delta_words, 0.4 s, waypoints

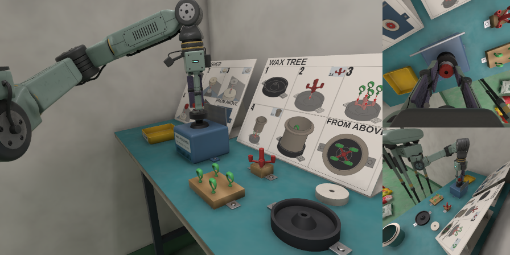R 5 141 717, 0 100 0, 10 0 -100, 36. Camera 305, -3 29 96, 100 10 0

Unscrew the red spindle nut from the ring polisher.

R right 0 close 36
